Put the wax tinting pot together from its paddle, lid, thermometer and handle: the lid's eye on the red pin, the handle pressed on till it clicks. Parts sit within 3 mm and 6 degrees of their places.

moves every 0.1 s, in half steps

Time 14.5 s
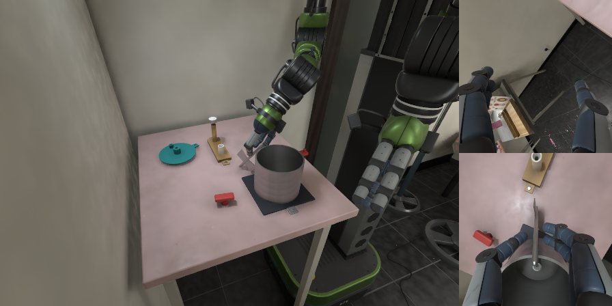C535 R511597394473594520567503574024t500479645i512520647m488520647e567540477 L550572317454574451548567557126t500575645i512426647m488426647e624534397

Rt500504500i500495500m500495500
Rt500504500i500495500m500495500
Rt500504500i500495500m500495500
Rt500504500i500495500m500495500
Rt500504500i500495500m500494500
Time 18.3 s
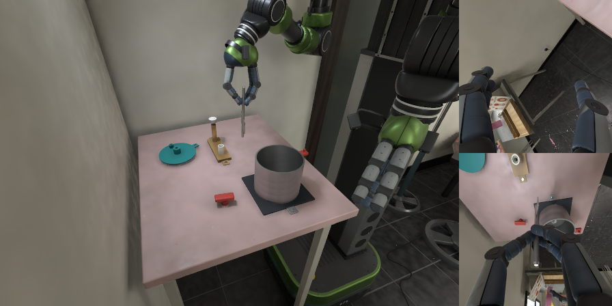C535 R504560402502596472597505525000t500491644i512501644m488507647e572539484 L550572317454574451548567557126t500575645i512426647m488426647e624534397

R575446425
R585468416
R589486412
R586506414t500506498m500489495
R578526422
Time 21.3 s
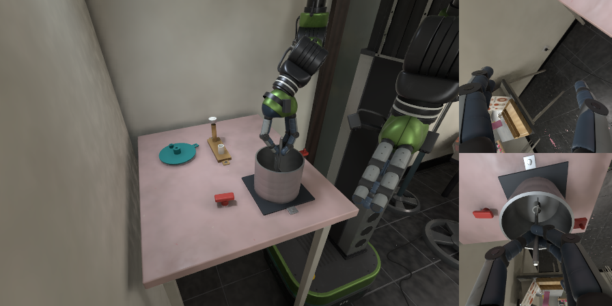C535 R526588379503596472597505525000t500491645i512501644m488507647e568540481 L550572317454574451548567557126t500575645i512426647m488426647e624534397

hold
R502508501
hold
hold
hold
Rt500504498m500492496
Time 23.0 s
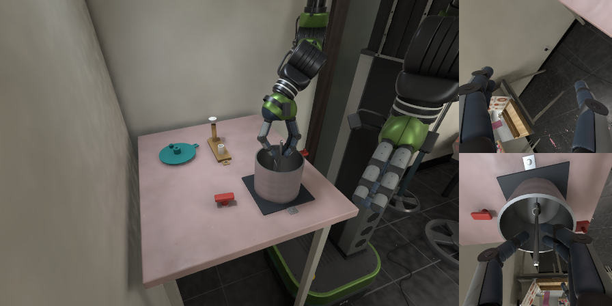C535 R526590379503596472597505525019t500481645i512517646m488517647e568540481 L550572317454574451548567557126t500575645i512426647m488426647e624534397

R501486503t500499501i500502501m500502500
R501470503t500496501i500504501m500504500
R502440501i500504500
R499414502t500496500i500504500m500503500
R493404506t500497500i500504500m500503500
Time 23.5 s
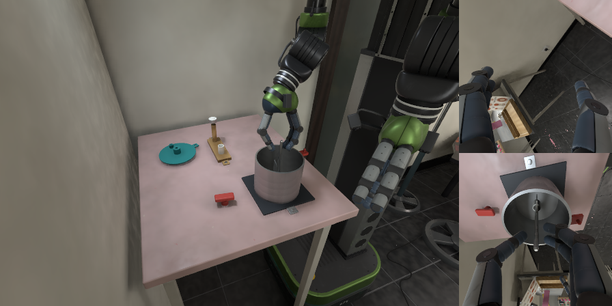C535 R526583379503596471597505525026t500478646i512521647m488521647e568540481 L550572317454574451548567557126t500575645i512426647m488426647e624534397

R482410512503500499500t500497500m500503500
R459442526504502500500t500496500i500504500m500504500
R434474538506502500500
R409504551508504501500t500496500i500504500m500504500
R393522559508504501500
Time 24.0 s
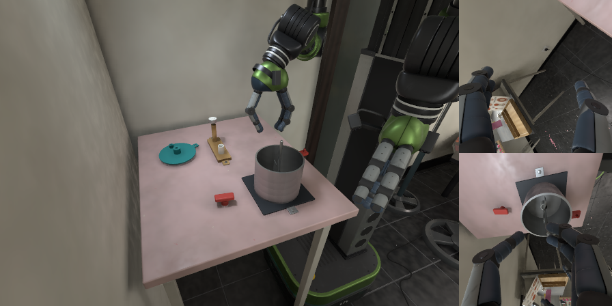C535 R517572384503597474597504524036t500472646i512526647m488526647e567540479 L550572317454574451548567557126t500575645i512426647m488426647e624534397

R383532566511506500500
R380536569513506501500
R379538571514506502500
R379538571514506504500
R378538568514506504500
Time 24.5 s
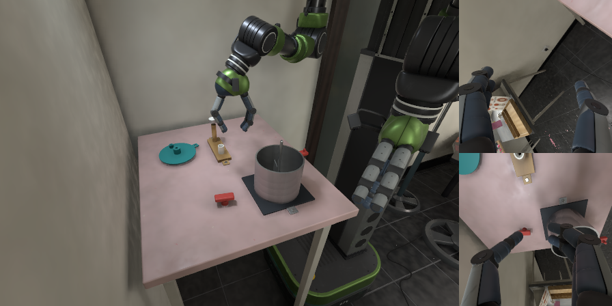C535 R494579397502598482598502521040t500471646i512528647m488528647e565540476 L550572317454574451548567557126t500575645i512426647m488426647e624534397

R378538568514508502500
R378538568514508502500
R379538571514508502500
R380538569514506502500
R380538569514506502500
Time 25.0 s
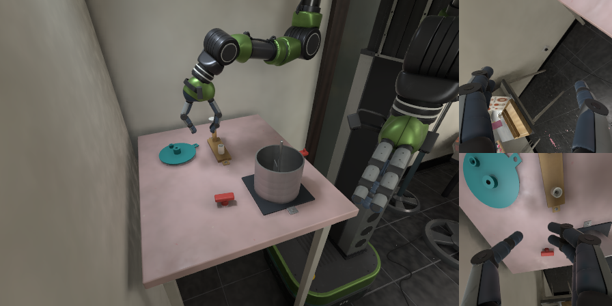C535 R470587410501600491599500516040t500471646i512528647m488528647e556539470 L550572317454574451548567557126t500575645i512426647m488426647e624534397

R380538569514506502500
R383540568512506503500
R397548559510504502500
R419556548
R447556532506502502500
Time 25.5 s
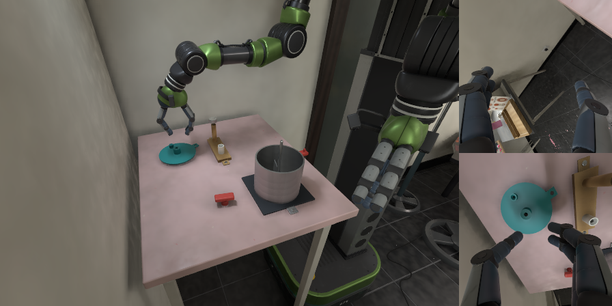C535 R448596422501600498599499513040t500471646i512528647m488528647e542535465 L550572317454574451548567557126t500575645i512426647m488426647e625534397

R473550519
R490532509
hold
hold
hold
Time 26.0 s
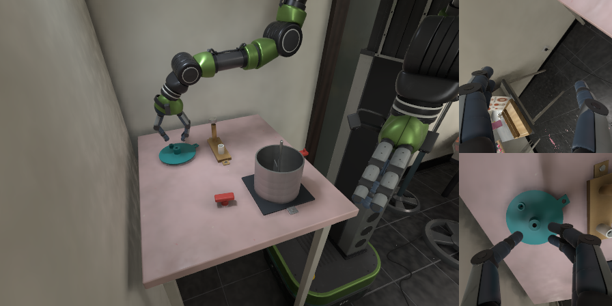C535 R445602425500600500599500513040t500471646i512528647m488528647e539534464 L550572317454574451548567557126t500575645i512426647m488426647e625534397

hold
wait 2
R500506500
R498516499
R498532499
R496546498
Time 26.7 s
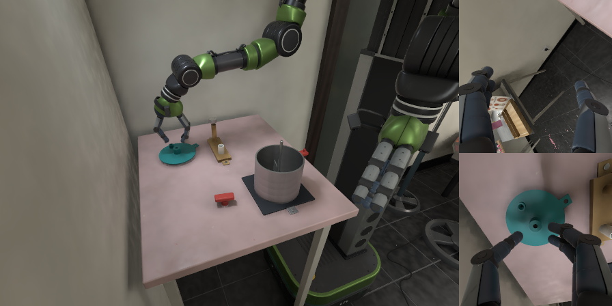C535 R444605424500600500599500513040t500471646i512528647m488528647e538534464 L550572317454574451548567557126t500575645i512426647m488426647e625534397

R498550499
R500548500
R502538501
R502530501
R502520501
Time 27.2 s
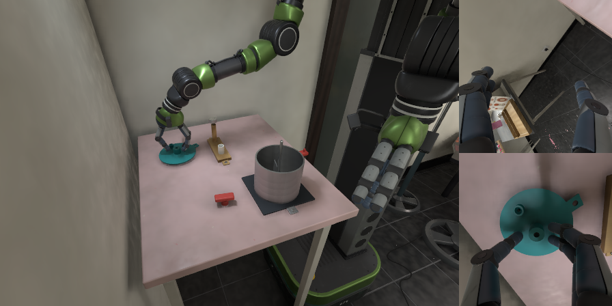C535 R444613424500600500599500513040t500471646i512528647m488528647e536533463 L550572317454574451548567557126t500575645i512426647m488426647e625534397

hold
hold
Rt500505500i500495500m500495500
Rt500506500m500494500
Rt500506500i500494500
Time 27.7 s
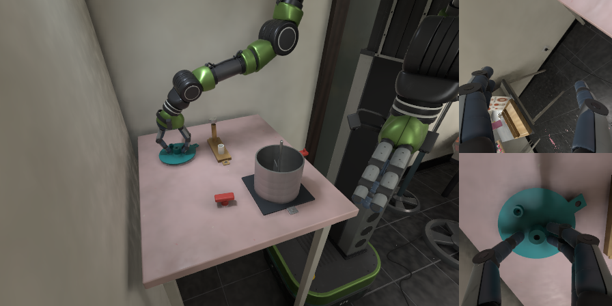C535 R444615424500600500599500513033t500474646i512525647m488524647e535533463 L550572317454574451548567557126t500575645i512426647m488426647e625534397

Rt500506500i500494500m500494500
Rt500506500i500494500m500494500
Rt500506500i500494500m500494500
Rt500506500i500494500m500494500
Rt500501500i500499500m500494500
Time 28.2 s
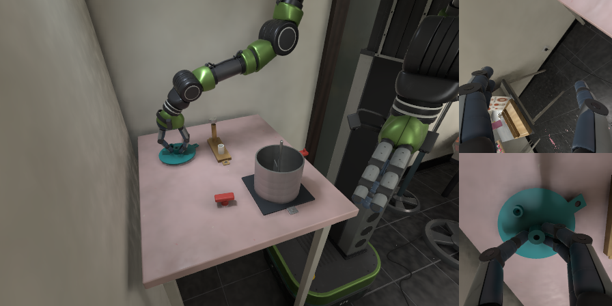C535 R444615424500600500599500513018t500482646i512518647m488517647e535533463 L550572317454574451548567557126t500575645i512426647m488426647e625534397

Rt500503499i500498499m500498499
Rt500511496i500491497m500493497
Rt500520491i500485494m500487494
Rt500518492
Rm500487495
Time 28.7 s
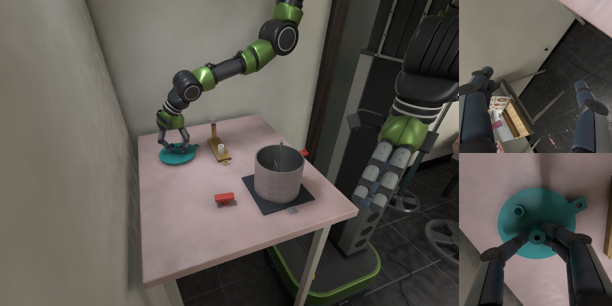C535 R444615424500600500599500513015t500484645i512517647m488515646e535533463 L550572317454574451548567557126t500575645i512426647m488426647e625534397

Rt500517493i500485495
Rm500486494
Rt500518492i500484494
hold
Rt500519492
Rt500519491m500485494
R502496501t500520491i500483493
R502486501m500484494
R504474502i500482493
R504458502t500521490m500483493
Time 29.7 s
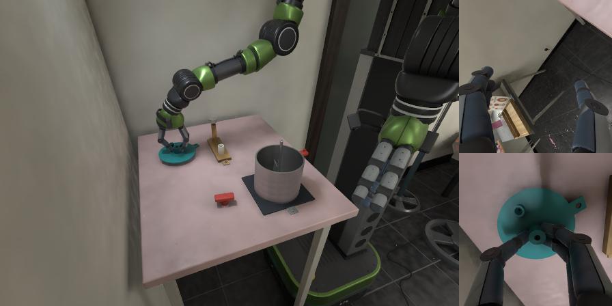C535 R444614424500600500599500513014t500485645i512517647m488515646e536533463 L550572317454574451548567557126t500575645i512426647m488426647e625534397

R507442499500502500500
R521426487500504500500t500522489i500480492m500482492
R541416474500508500500
R567418459501510498500
R586424445501514498500
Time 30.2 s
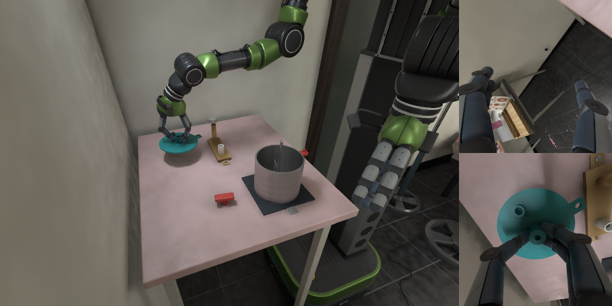C535 R448601421500600500600500509014t500485645i512517647m488515646e542535464 L550572317454574451548567557126t500575645i512426647m488426647e625534397

R598430437501516498500
R602432432500518500500
R605434431500518500500
R607434432499520497500
R607434432499520497500
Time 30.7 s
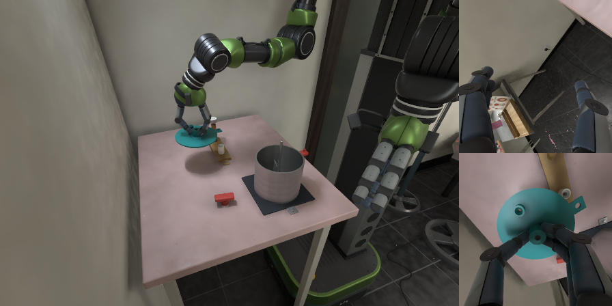C535 R468587408500600500600500498014t500485645i512517647m488515646e551537464 L550572317454574451548567557126t500575645i512426647m488426647e625534397

R607434432499520497500
R607436432501520498500
R605436431501520498500
R605436431501518498500
R602436432501516498500
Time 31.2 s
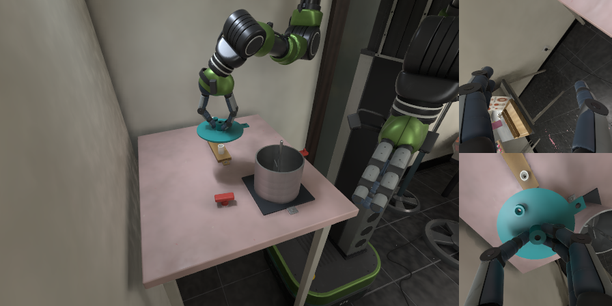C535 R488575395500600500599500485014t500485645i512517647m488515646e555537461 L550572317454574451548567557126t500575645i512426647m488426647e625534397

R593444439501512498500
R577456450
R556478465499506497500
R535498480t500521491m500481492
R519506491
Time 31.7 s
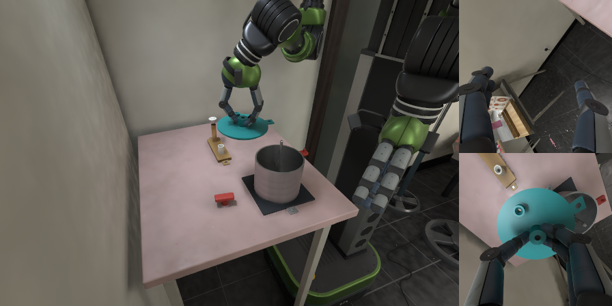C535 R502568385501600500598499479014t500485645i512517647m488515646e556536456 L550572317454574451548567557126t500575645i512426647m488426647e624534397

R508506497
R504502500500500500500
hold
hold
hold
R501498503
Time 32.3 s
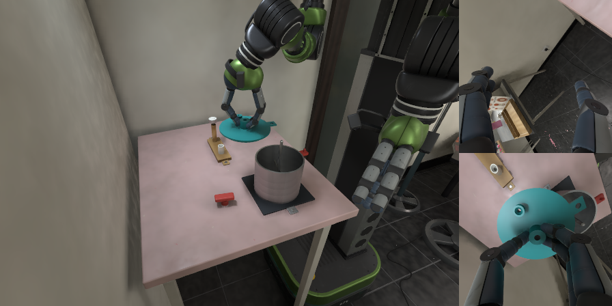C535 R503569385501600500598499479014t500485645i512517647m488515646e556536456 L550572317454574451548567557126t500575645i512426647m488426647e624534397

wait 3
R513496499
R528496495
R556492485500498500500
R581490478499496497500
R599488472500494496500
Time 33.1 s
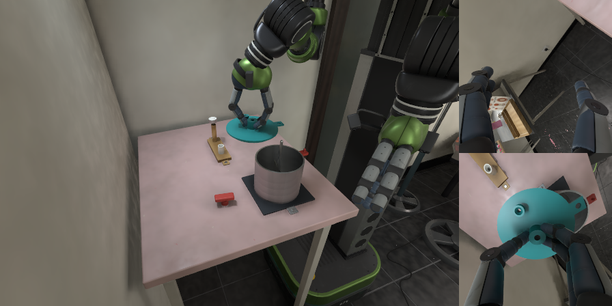C535 R509568382501600500598499479014t500485645i512516647m488515646e558536456 L550572317454574451548567557126t500575645i512426647m488426647e625534397

R603492472500492496500
R588506476
R568520483
R541530491499498497500
R521532496499498497500
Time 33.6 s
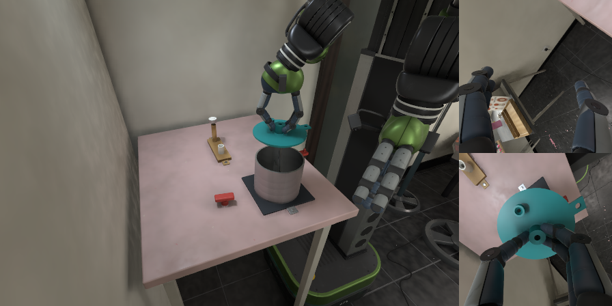C535 R525570378503600500598497483014t500485645i512516647m488515646e561537455 L550572317454574451548567557126t500575645i512426647m488426647e624534397

R509530499
R504530502
R503534503
R501540503
R501550503
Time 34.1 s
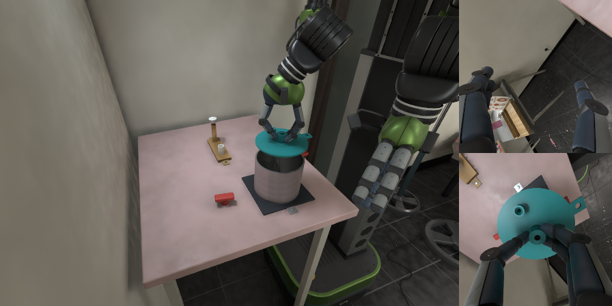C535 R526577377504600500599496484014t500485645i512516647m488515646e562537457 L550572317454574451548567557126t500575645i512426647m488426647e624534397

R502556501
R501552503
R501542503
R503532503
R501526503
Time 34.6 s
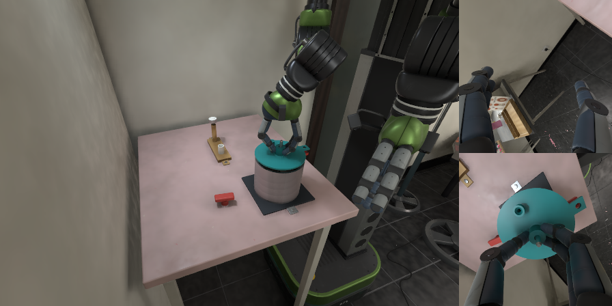C535 R526586377504600500599496484014t500485645i512516647m488515646e562537458 L550572317454574451548567557126t500575645i512426647m488426647e624534397

R503518503
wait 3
Rt500511496i500489496m500490496
Rt500501500i500500501m500499500
Rt500499500i500501500m500501500
Rt500498500i500503500m500503500
Rt500497499i500503499m500504499
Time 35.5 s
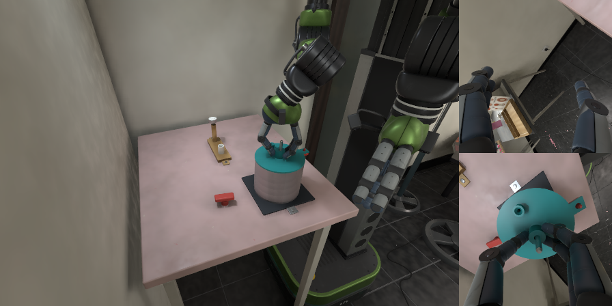C535 R526588377504600499599496484018t500482645i512519647m488517647e562537458 L550572317454574451548567557126t500575645i512426647m488426647e624534397

Rt500494500i500506500m500507500
Rt500493500i500505500
Rt500493501i500502500
Rm500501500
hold
R500494500t500496501i500500499m500501500
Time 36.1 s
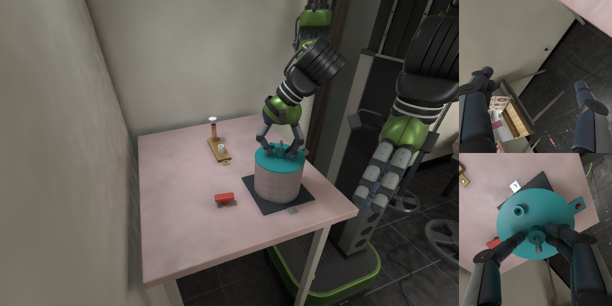C535 R526588377504600499599496484031t500475645i512523647m488523647e562537458 L550572317454574451548567557126t500575645i512426647m488426647e624534397

R499484502
R499460502t500495500i500503500m500503500
R501430503t500499499
R498410506t500499499i500504500m500504500
R495406513i500503500
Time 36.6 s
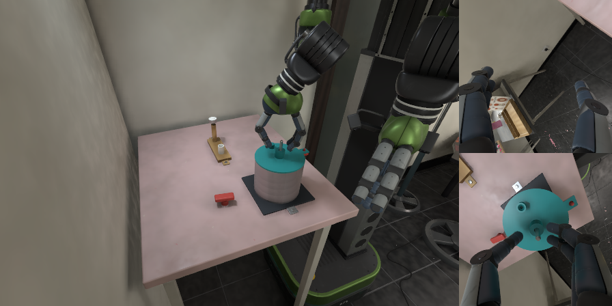C535 R526580377504600499599496484038t500471645i512526646m488526647e562537458 L550572317454574451548567557126t500575645i512426647m488426647e624534397

R481422531502498501500t500498500i500504500m500504500
R464448554
R446474577502498501500t500498500i500503500m500503500
R432494595
R425504607499496502500
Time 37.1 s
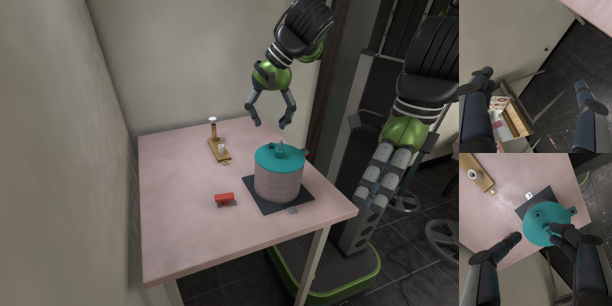C535 R518570387504600500599496485045t500469645i512530646m488531647e562538463 L550572317454574451548567557126t500575645i512426647m488426647e624534397

R421510612
R420512614500496504500
R420512614500496504500
R422512615500496504500
R422512615501496503500
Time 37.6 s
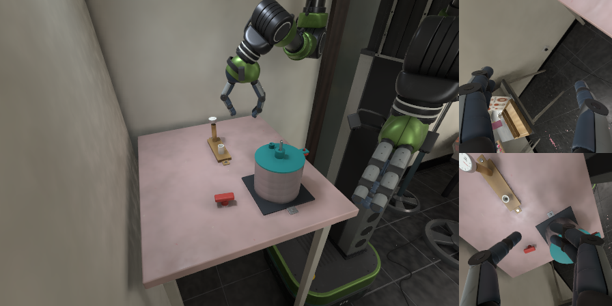C535 R502572409503600500599497487045t500468645i512531646m488531647e565540475 L550572317454574451548567557126t500575645i512426647m488426647e624534397

R420512614501496503500
R420512614500496504500
R421512612500496504500
R421514612500496504500
R430522601
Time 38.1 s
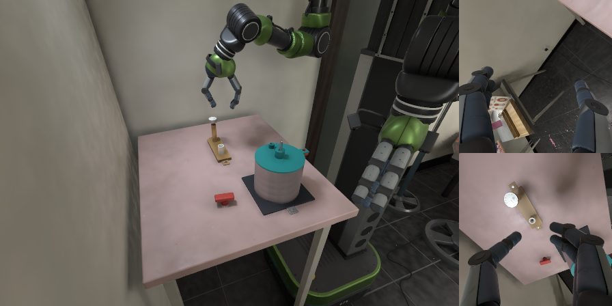C535 R486575431502600499599498490045t500468645i512531646m488531647e570540480 L550572317454574451548567557126t500575645i512426647m488426647e624534397

R441536584501498503500
R459544561501498503500
R476546536
R490536518
R497522507
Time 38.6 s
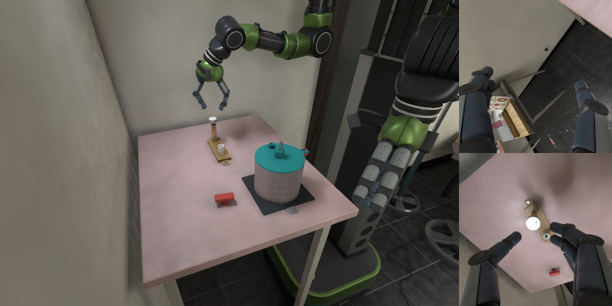C535 R478583442501600500600499491045t500468645i512531646m488531647e571540480 L550572317454574451548567557126t500575645i512426647m488426647e624534397

hold
hold
hold
hold
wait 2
R498510499
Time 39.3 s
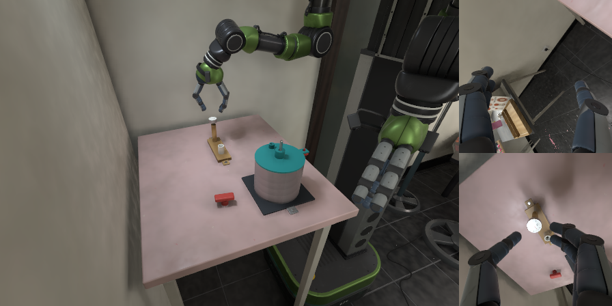C535 R478584443500600500600500491045t500468645i512531646m488531647e571540480 L550572317454574451548567557126t500575645i512426647m488426647e624534397

R496524500
R496542500
R496552500
R497552501
R500544500
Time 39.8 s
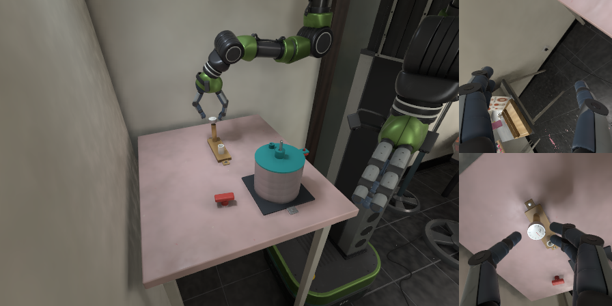C535 R477592442501600500600499491045t500468645i512531646m488531647e571540480 L550572317454574451548567557126t500575645i512426647m488426647e624534397

R502528501
hold
hold
Rt500504500i500496500m500496500
Rt500511500i500488500m500488500
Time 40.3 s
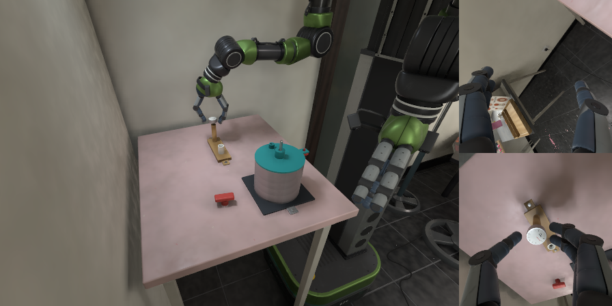C535 R477595442500600500600500491041t500470645i512529646m488529647e571540480 L550572317454574451548567557126t500575645i512426647m488426647e624534397

Rt500511500m500488500
Rt500511500i500488500m500488500
Rt500502499i500498499m500498499
Rt500507498i500495498m500495498
Rt500513495i500491496m500490496
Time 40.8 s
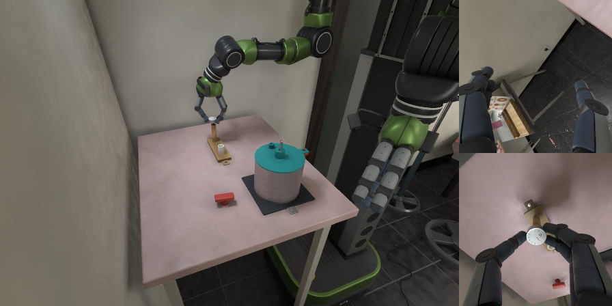C535 R477595442500600500600500491024t500479645i512520646m488520647e571540480 L550572317454574451548567557126t500575645i512426647m488426647e624534397

Rt500515494i500489496m500488496
Rt500515494i500488496m500487496
hold
hold
R502488501
R502474501
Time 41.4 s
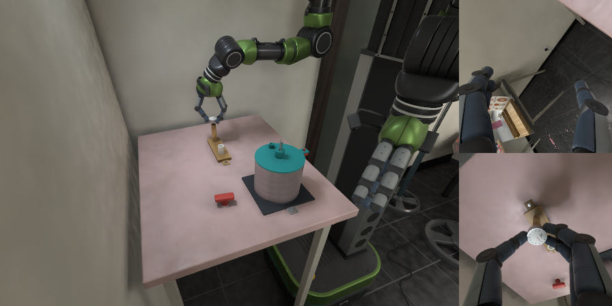C535 R477595442500600500600500491022t500481644i512520646m488520646e571540480 L550572317454574451548567557126t500575645i512426647m488426647e624534397

R502454501
R502436501
R500408500
R502388501
R506376496
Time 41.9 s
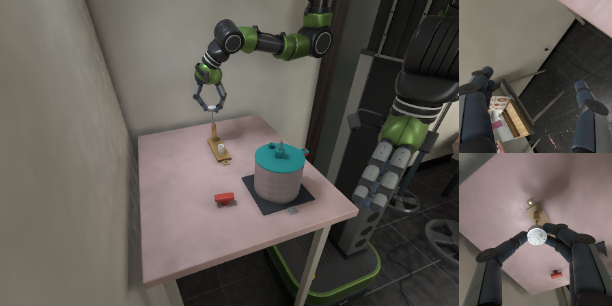C535 R477582442500600500600500491022t500481644i512520646m488520646e570540480 L550572317454574451548567557126t500575645i512426647m488426647e624534397

R514378486
R532398466
R552422444
R571444419
R583458405501500498500
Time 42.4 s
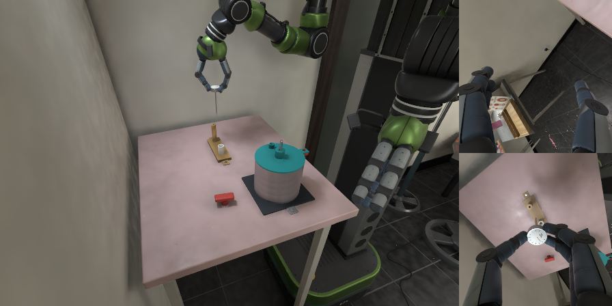C535 R483563435500600500600500491022t500481644i512520646m488520646e567540478 L550572317454574451548567557126t500575645i512426647m488426647e624534397

R591466397499500497500
R594468394
R595468392499500497500
R595468392500500496500
R595468392
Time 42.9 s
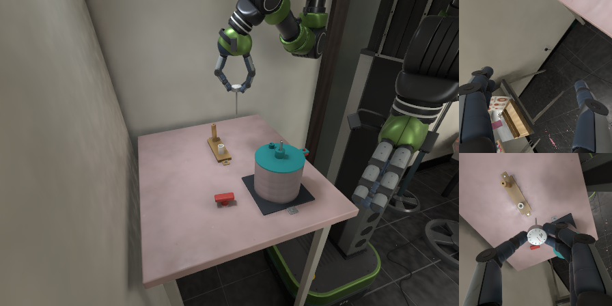C535 R500556415501600500600499491022t500481644i512520646m488520646e564540474 L550572317454574451548567557126t500575645i512426647m488426647e624534397

R595468392
R594470394
R590474399499500497500
R578490413
R561510432
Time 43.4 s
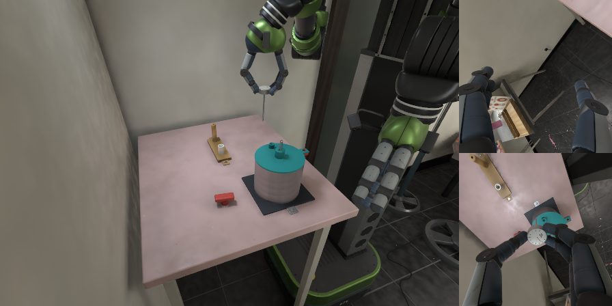C535 R517551394502600500600498491022t500481644i512520646m488520646e561538463 L550572317454574451548567557126t500575645i512426647m488426647e624534397

R540526456
R523534477499500497500
R512526492
hold
R504506502
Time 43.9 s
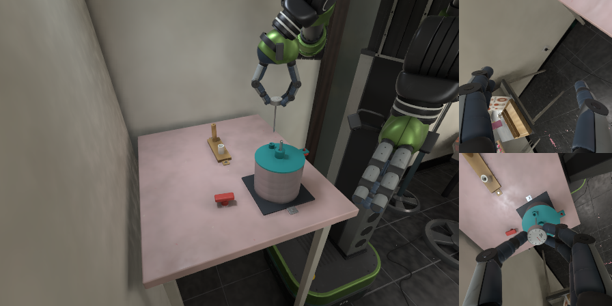C535 R522556388503600500600497491022t500481644i512520646m488520646e562538461 L550572317454574451548567557126t500575645i512426647m488426647e624534397

hold
hold
hold
hold
R501510503497500501500
R499522502
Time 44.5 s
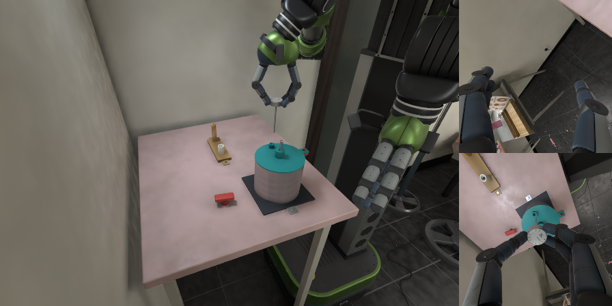C535 R523557388503600500600497491022t500481644i512520646m488520646e562538461 L550572317454574451548567557126t500575645i512426647m488426647e624534397

R498536504497500503500
R498542504496500505500
R498544504
R501544503
R501548503t500513496i500487496m500486495
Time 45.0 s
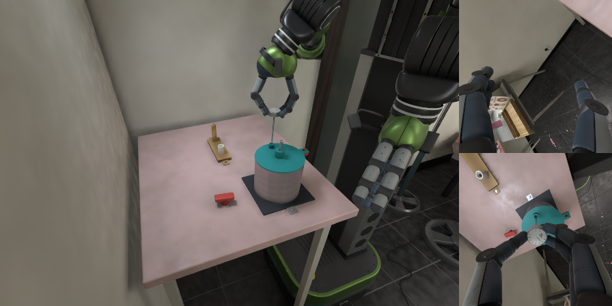C535 R522565388501600498600499491022t500481644i512520646m488520646e563539465 L550572317454574451548567557126t500575645i512426647m488426647e624534397

R502556501
R501568503
R501576503
R501576503
R502572501
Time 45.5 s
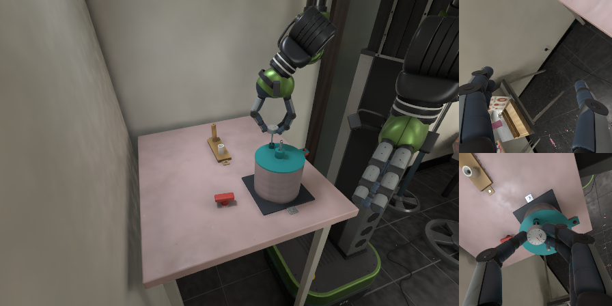C535 R522578388501600498600499491022t500480645i512519646m488520646e564539469 L550572317454574451548567557126t500575645i512426647m488426647e624534397

R504560502
R503546503
R503528503
hold
hold
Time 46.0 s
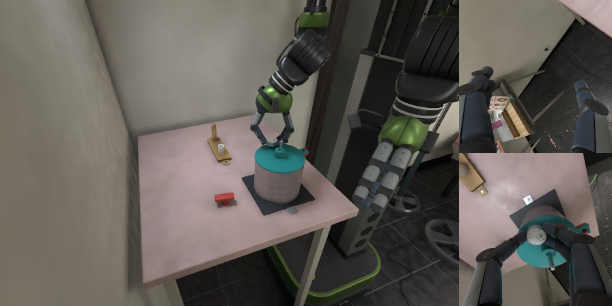C535 R522586388501600498600499491022t500480645i512519646m488520646e565539470 L550572317454574451548567557126t500575645i512426647m488426647e624534397

hold
Rt500511496i500491497m500490497
Rt500504499i500497499m500497499
Rt500499500i500501500m500501500
Rt500498500i500502500m500502500
Rt500497500i500503500m500503500
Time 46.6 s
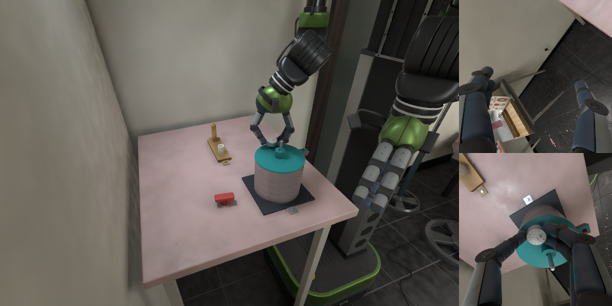C535 R522586388501600497600499491026t500478645i512521646m488521646e565539470 L550572317454574451548567557126t500575645i512426647m488426647e624534397

Rt500497500i500504500m500504500
Rt500497500i500503500m500503500
Ri500502500m500502500
R500496500t500498500i500502500m500501500
R500486500m500501500
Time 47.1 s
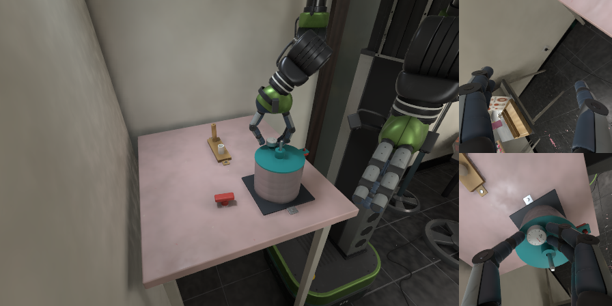C535 R522586388501600498600499491034t500474645i512525646m488525646e565539470 L550572317454574451548567557126t500575645i512426647m488426647e624534397

R500470500
R500442500500504500500
R498420499500508500500
R486418492500518500500
R473436482500532500500
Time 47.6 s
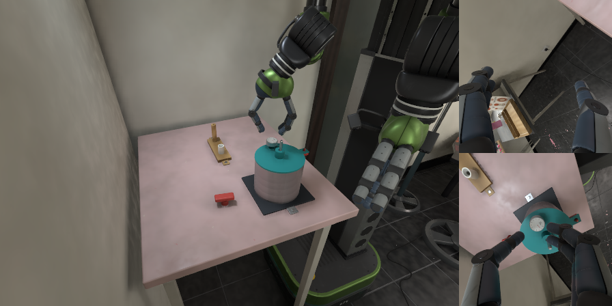C535 R521575388501600497599499486035t500473645i512526646m488526647e564539468 L550572317454574451548567557126t500575645i512426647m488426647e624534397

R451470467500552500500
R435502453500570500500
R425522447497582501500
R425530447495588502500
R432528454485584505500
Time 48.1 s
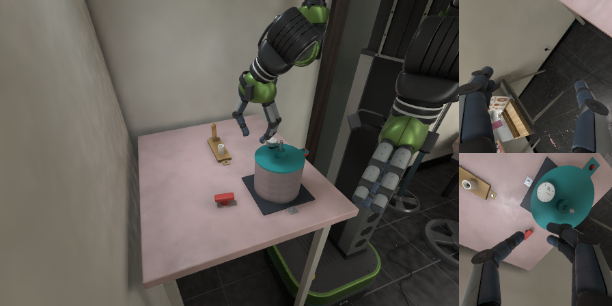C535 R508576378499600495581498442035t500473645i512526646m488526647e556535451 L550572317454574451548567557126t500575645i512426647m488426647e624534397

R444526463476578510500
R456522475463576511500
R466518482455578509500
R473516487449582503500
R477516488449584498500
